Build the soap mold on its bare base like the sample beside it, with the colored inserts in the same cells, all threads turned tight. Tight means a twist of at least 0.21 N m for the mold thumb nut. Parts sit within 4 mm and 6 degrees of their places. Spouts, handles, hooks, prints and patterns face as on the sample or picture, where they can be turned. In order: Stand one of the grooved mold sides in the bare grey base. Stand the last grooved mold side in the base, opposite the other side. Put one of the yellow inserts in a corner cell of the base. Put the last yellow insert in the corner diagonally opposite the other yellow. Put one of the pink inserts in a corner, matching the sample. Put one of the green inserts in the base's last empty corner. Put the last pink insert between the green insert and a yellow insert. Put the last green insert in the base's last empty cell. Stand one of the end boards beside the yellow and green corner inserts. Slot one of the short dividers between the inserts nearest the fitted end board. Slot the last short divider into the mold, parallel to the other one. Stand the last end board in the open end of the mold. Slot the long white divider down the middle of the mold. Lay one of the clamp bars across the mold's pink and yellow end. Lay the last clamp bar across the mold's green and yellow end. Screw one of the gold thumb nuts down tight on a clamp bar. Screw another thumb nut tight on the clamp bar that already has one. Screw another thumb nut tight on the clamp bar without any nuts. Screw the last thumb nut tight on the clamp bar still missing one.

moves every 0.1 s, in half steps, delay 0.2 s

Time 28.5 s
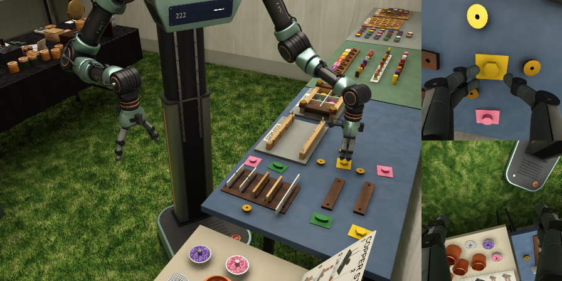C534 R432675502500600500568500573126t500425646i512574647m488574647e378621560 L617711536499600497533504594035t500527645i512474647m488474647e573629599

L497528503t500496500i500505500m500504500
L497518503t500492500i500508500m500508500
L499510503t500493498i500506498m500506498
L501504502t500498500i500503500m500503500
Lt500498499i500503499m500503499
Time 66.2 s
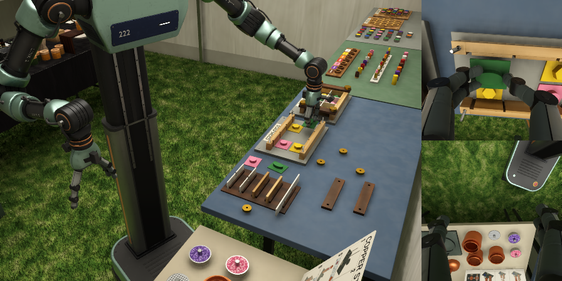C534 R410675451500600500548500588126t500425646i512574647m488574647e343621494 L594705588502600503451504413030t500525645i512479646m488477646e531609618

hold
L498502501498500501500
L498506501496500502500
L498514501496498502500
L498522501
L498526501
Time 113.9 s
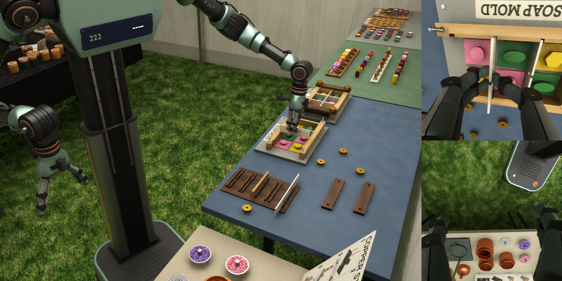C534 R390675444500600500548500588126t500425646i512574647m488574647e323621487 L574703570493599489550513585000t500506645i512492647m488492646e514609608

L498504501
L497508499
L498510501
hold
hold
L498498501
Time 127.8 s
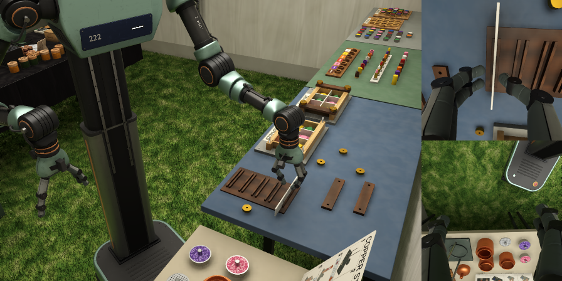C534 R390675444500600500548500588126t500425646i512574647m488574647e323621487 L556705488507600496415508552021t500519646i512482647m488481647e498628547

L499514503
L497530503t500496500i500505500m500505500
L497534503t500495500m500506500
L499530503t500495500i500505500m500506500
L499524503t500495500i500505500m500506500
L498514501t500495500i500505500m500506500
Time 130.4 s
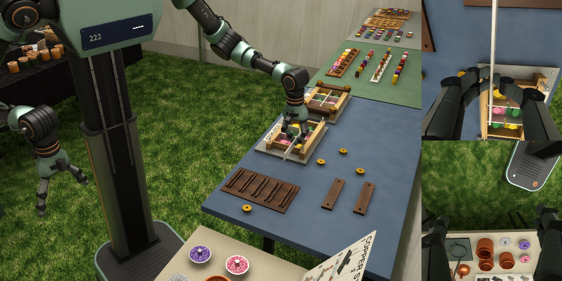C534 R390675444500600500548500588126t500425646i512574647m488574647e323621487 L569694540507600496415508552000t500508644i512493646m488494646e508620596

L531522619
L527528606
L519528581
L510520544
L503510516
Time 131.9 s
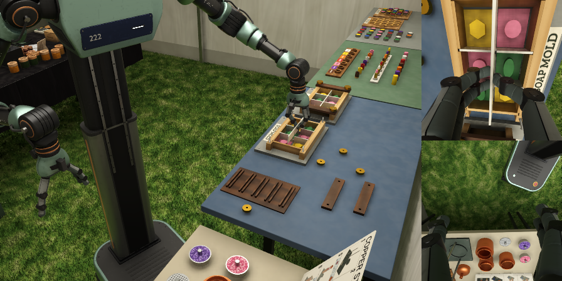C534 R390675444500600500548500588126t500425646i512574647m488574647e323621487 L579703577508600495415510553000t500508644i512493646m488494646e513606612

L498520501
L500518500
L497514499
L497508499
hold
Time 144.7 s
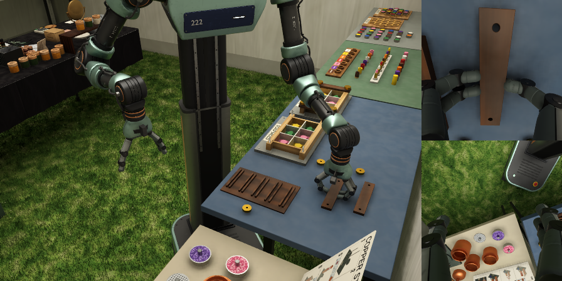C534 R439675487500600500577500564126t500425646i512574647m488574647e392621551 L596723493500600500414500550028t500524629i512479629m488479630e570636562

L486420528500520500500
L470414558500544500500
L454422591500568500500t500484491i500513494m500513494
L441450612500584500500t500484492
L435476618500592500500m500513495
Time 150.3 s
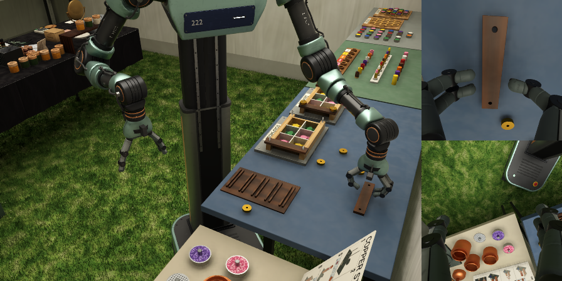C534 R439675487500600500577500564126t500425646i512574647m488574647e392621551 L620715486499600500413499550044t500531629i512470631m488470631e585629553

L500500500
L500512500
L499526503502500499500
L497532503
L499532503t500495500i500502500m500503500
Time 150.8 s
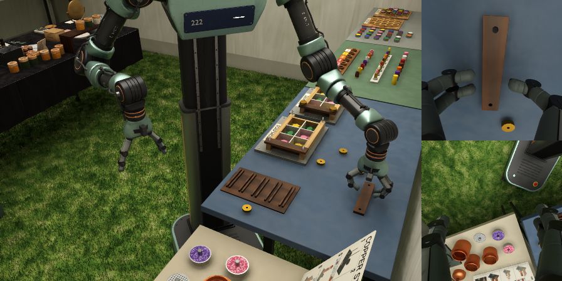C534 R439675487500600500577500564126t500425646i512574647m488574647e392621551 L620717486500600500413500550044t500531629i512470631m488470631e585629552

L501524502t500493500i500511500m500511500
L499516503i500512500m500511500
Li500507500m500505500
L499502503t500501500i500501500
Lt500493497i500505497m500506497
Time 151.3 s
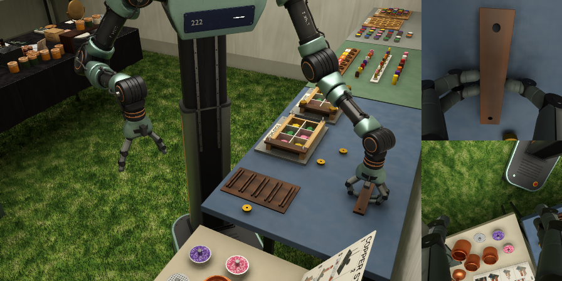C534 R439675487500600500577500564126t500425646i512574647m488574647e392621551 L620723486500600501413500550031t500526629i512478631m488478631e585627547

Lt500486493i500511494m500512494
L499500503t500482491i500514493m500515493
L499492503m500514494
L499480503t500482491i500515494m500516494
L496456510499502498500m500515494
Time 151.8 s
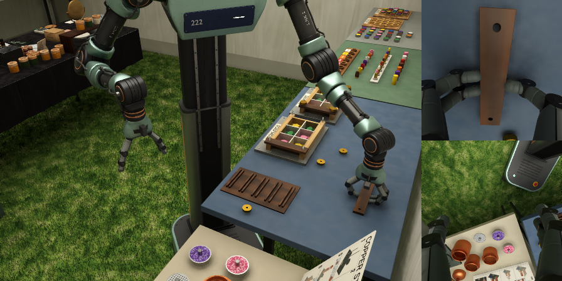C534 R439675487500600500577500564126t500425646i512574647m488574647e392621551 L620723486500600501413500550028t500525628i512479629m488479629e585627546

L490430517499506498500t500483491i500514495
L476420536500512500500t500483492m500514494
L465422551501518502500t500484492i500513495m500513494
L456430562501520502500t500485493i500512495m500513495
L453426570500524500500m500512495
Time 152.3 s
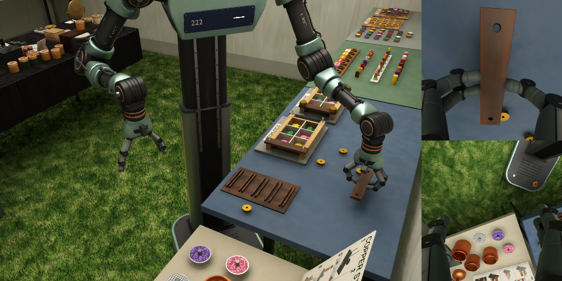C534 R439675487500600500577500564126t500425646i512574647m488574647e392621551 L615707493501600501418500557028t500525629i512479630m488479630e584632564

L445420580500528500500t500486493
L439414588501530502500i500511495
L431406598501532502500
L429410604501536502500m500511495
L432430600501534502500
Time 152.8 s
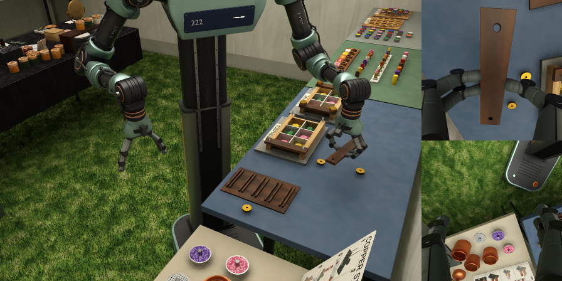C534 R439675487500600500577500564126t500425646i512574647m488574647e392621551 L602688511501600500432501573028t500525629i512479630m488479630e584632585

L441454586501530502500
L460478556501520502500i500511496
L479494528501510502500
hold
Lt500487493
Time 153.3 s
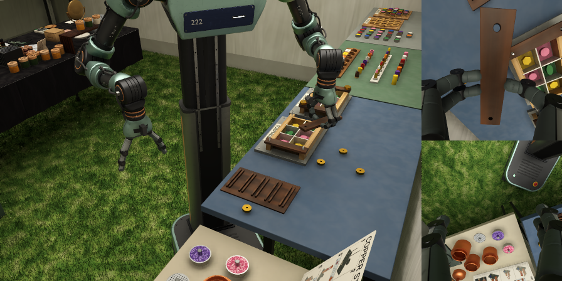C534 R439675487500600500577500564126t500425646i512574647m488574647e393621551 L588675531501600499452501588028t500525629i512479630m488479630e589622610

L500500500503500501500
hold
hold
B500501503
B498503513
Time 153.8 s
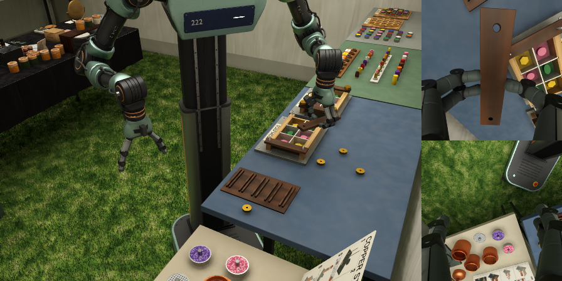C534 R439675487500600500577500564126t500425646i512574647m488574647e392621551 L587675532500600501453499588028t500525629i512479630m488479630e588622611

B494507529
B491510545
L503498507498500501500 B489514559
B487515567
L502500504 B486517571
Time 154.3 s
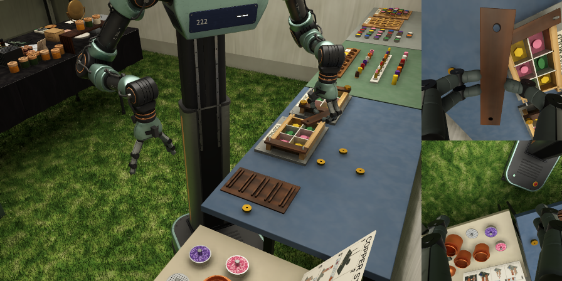C534 R450675485500600501570499571126t500425646i512574647m488574647e396621546 L593675544500600501444499583028t500525629i512479630m488479630e587622620

B487516568
B489514561
B490511551
B493507536
B497504518
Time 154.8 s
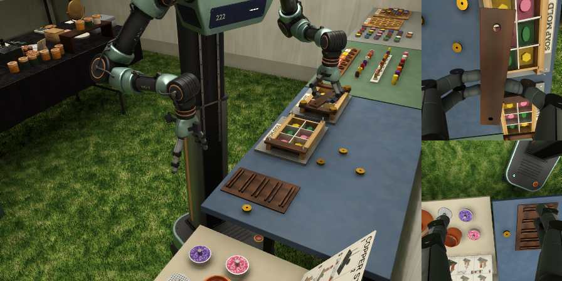C534 R478675487500600500551500586126t500425646i512574647m488574647e411621533 L603676579499600500426500567028t500525629i512479630m488479630e579621651

hold
hold
hold
L500498500
hold
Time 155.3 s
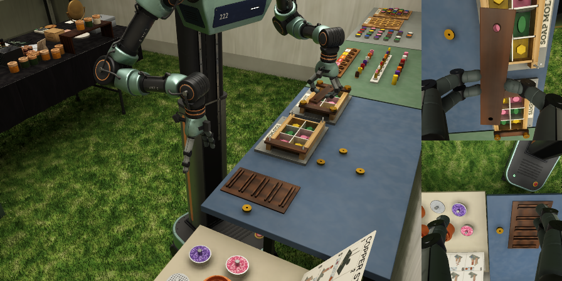C534 R483675488500600500547500588126t500425646i512574647m488574647e416621530 L603675585500600500423500564028t500525629i512479630m488479630e575621659

hold
hold
hold
hold
L497498503500508500500
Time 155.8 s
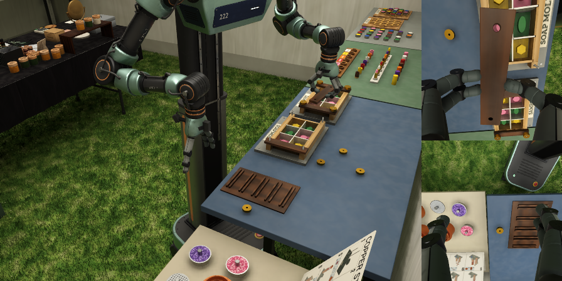C534 R483675488500600500547500588126t500425646i512574647m488574647e416621529 L603675585500600500423500564028t500525629i512479630m488479630e575621659

L496500510500520500500
L490504522500544500500
L483514533500568500500
L479536539500584500500
L480558541500590500500
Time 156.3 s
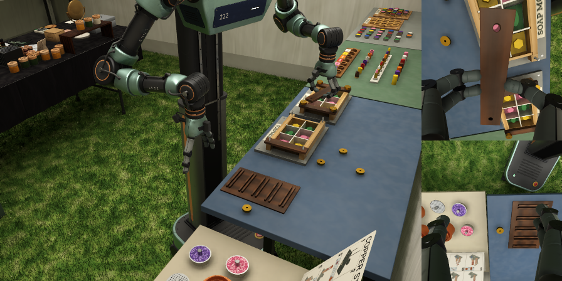C534 R483675488500600500547500588126t500425646i512574647m488574647e416621529 L602676588500600500439500579028t500525629i512479630m488479630e575619662

L478574542500590500500
L480582541500590500500
L479582539500588500500
L482574534500580500500
L487552525500558500500
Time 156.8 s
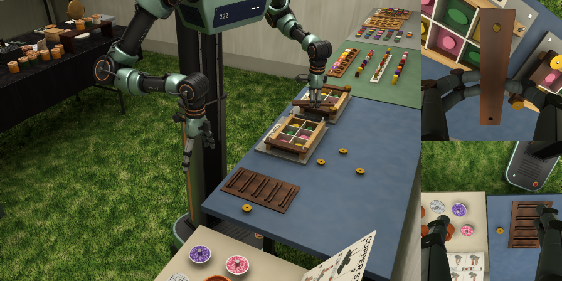C534 R483675488500600500547500588126t500425646i512574647m488574647e416621529 L596696599499600501523500597028t500525629i512479630m488479630e563616668

L493528514500532500500
L499512507500514500500
hold
L500498500
hold
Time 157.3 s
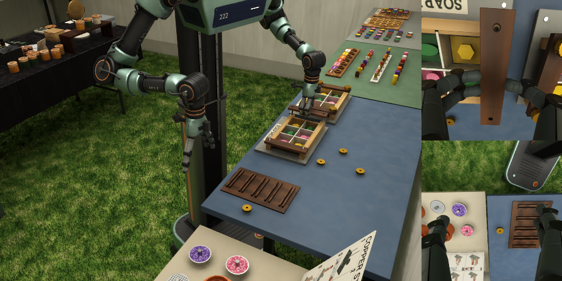C534 R483675488500600500547500588126t500425646i512574647m488574647e416621529 L594704603500600501550500587028t500525629i512479630m488479630e558617667

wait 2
L500500500500502500500
L501504502
L501508502
L500512500
L500516500
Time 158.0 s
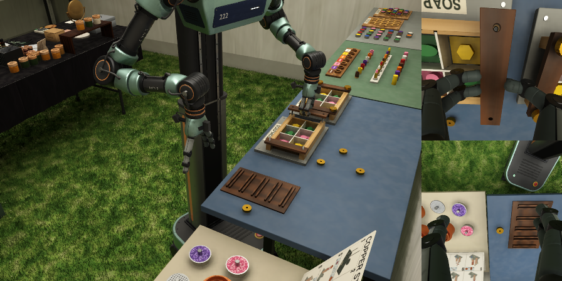C534 R483675488500600500547500588126t500425646i512574647m488574647e416621529 L594705603499600501551500586028t500525629i512479630m488479630e558617667

L500520500
L500522500
L500520500
L500516500
L500512500
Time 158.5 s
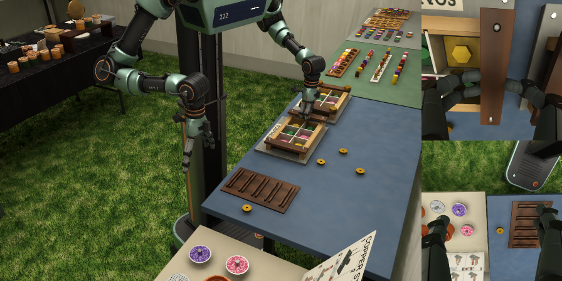C534 R483675488500600500547500588126t500425646i512574647m488574647e416621529 L594710603499600501550500586028t500525629i512479630m488479630e556619665

hold
Lm500511496
hold
hold
Lt500493497i500506498m500506498
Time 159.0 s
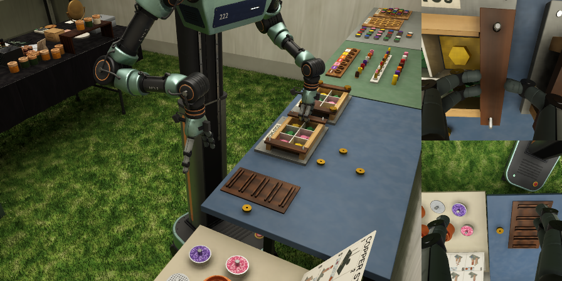C534 R483675488500600500547500588126t500425646i512574647m488574647e416621529 L594712603500600501550500586028t500525629i512479631m488479630e555621663

Lt500501500i500501500m500501500
L501498502t500502500i500499500m500499500
L501494502t500503500i500497500m500497500
L498486501t500503500i500496500m500496500
L498474501t500505501i500493499m500493499
L500446500t500503500i500494500m500494500
L501420502t500501500
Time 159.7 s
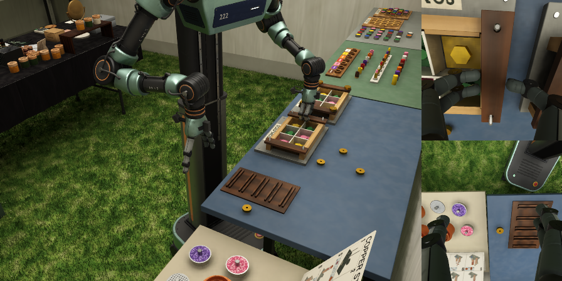C534 R483675488500600500547500588126t500425646i512574647m488574647e416621529 L594710603499600501550500586036t500529629i512476631m488476631e555620664

L500418500
L500434500
L500460500
L500482500
hold
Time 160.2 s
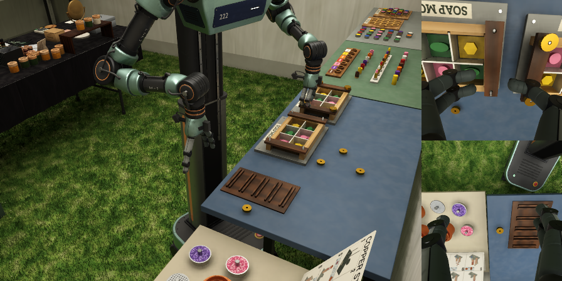C534 R483675488500600500547500588126t500425646i512574647m488574647e416621529 L594692603500600501551500586043t500531629i512471631m488471631e565611673

hold
hold
Lt500501502i500498502m500498502
Lt500509510i500489510m500489510
Lt500523516i500473516m500473516
Lt500537515i500466514m500466514
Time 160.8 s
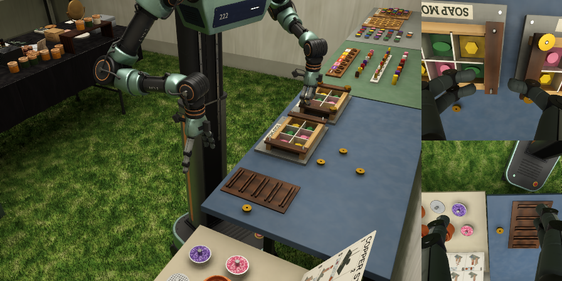C534 R483675488500600500547500588126t500425646i512574647m488574647e416621529 L594691603500600501550500586044t500531630i512470632m488470632e568610674

Lt500535507i500470507m500470507
Lt500522501
Lt500511498i500489499m500489499
Lt500504499
hold
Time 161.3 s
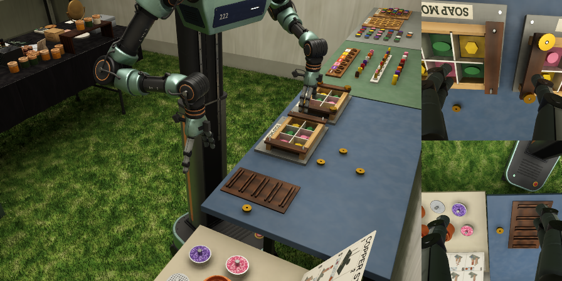C534 R483675488500600500547500588126t500425646i512574647m488574647e416621529 L594691603499600501550500586125t500572646i512431647m488431647e568610674

L501500497500498500500t500491500i500509500m500510500
L502500495500492500500t500488500i500512500m500512500
L508498484500476500500t500488500i500511500m500512500
L515498470499456498500t500491499i500510499m500510499
L522498458499442498500t500493500i500511500m500511500
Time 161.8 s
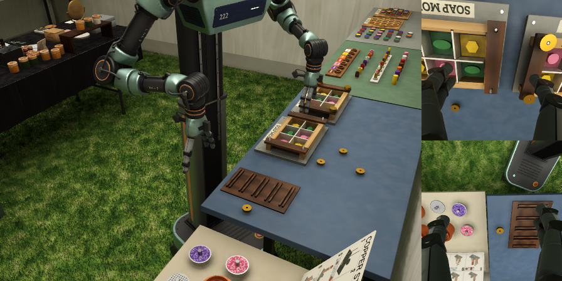C534 R483675488500600500547500588126t500425646i512574647m488574647e416621529 L595692602499600501547500588112t500566646i512436647m488436647e567610673

L524500453500434500500t500494500i500511500m500511500
L525500451500430500500t500494500i500512500m500512500
L525498451500430500500t500493500i500512500m500512500
L525498451500430500500t500493500i500512500m500512500
L525500451500430500500t500492500i500512500m500512500
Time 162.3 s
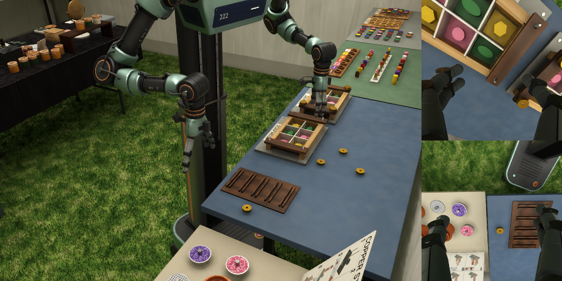C534 R483675488500600500547500588126t500425646i512574647m488574647e416621529 L601692591500600500493500600087t500555646i512451647m488452647e565621662

L525502451499430498500t500492500i500512500m500512500
L525508451499428498500t500491500i500512500m500512500
L524516453500430500500t500491500i500505500m500505500
L524522453500432500500t500491500i500505500m500505500
L525524451499432498500t500488500i500503500m500503500
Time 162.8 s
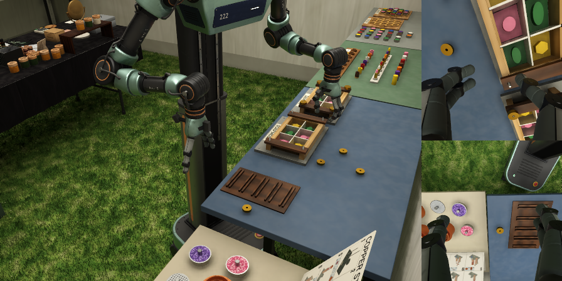C534 R483675488500600500547500588126t500425646i512574647m488574647e416621530 L607693578500600500434500575058t500544646i512468647m488469647e564631646

L525526451499430498500t500499500i500502500m500501500
L524526453500430500500t500492498i500509498m500508498
L524526453500430500500t500496500i500501500m500501500
L524526453499430498500t500492499i500504499m500505499
L523526451499430498500t500485497i500509498m500509498
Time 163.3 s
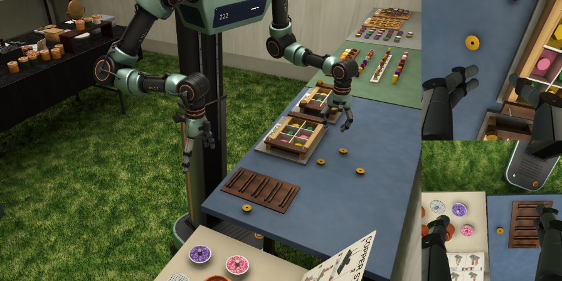C534 R483675488500600500547500588126t500425646i512574647m488574647e416621530 L614700565499600500403499522042t500533645i512474646m488474646e565636629

L523526458500436500500t500498500i500498500m500498500
L519526464500446500500t500502501m500496501
L512524478499464498500
L502522490499484498500
L500518500
